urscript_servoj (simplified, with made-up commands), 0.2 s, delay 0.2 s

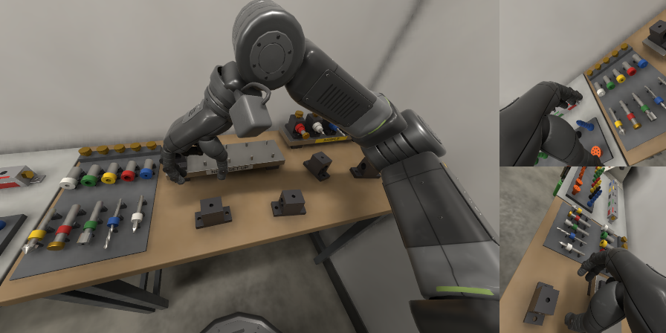R joints 110 28 -63 109 100 -82 6, 432 1 125, 1 -6 -100, 21 98 -5, 58, tips 15 10 125, 24 83 125, 6 83 126, -10 40 66, -22 39 59. L joints 156 78 -87 122 101 -101 46, 386 325 212, 0 0 -100, -100 0 0, 96, tips 15 12 123, 21 -106 124, 4 -106 125, -13 -107 122, -28 -104 102. Torso joints 120. Base. Head -15 31. Camera 216 -21 363, 66 -22 -72, -24 -97 7
right: servoj([1.9256, 0.4932, -1.0987, 1.9092, 1.7395, -1.4340, 0.1126])
right: rq_move(101)
right: set_thumb([0.015, 0.010, 0.125])
right: set_index([0.024, 0.083, 0.125])
right: set_middle([0.006, 0.083, 0.126])
right: set_ring([-0.010, 0.040, 0.066])
right: set_little([-0.022, 0.039, 0.059])
left: servoj([2.7183, 1.3527, -1.5252, 2.1367, 1.7620, -1.7709, 0.8061])
left: rq_move(0)
left: set_thumb([0.015, 0.012, 0.123])
left: set_index([0.021, -0.106, 0.124])
left: set_middle([0.004, -0.106, 0.125])
left: set_ring([-0.013, -0.107, 0.122])
left: set_little([-0.028, -0.104, 0.102])
set_torso([0.120])
set_base([0.000, 0.000, 0.0000])
set_head([-0.2565, 0.5394])

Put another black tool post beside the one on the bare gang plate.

right: servoj([1.8036, 0.5494, -1.0502, 1.9892, 1.8117, -1.3964, -0.0875])
right: rq_move(100)
right: set_thumb([0.015, 0.011, 0.125])
right: set_index([0.024, 0.082, 0.125])
right: set_ring([-0.010, 0.040, 0.065])
right: set_little([-0.021, 0.039, 0.060])
set_base([0.000, 0.000, -0.0001])
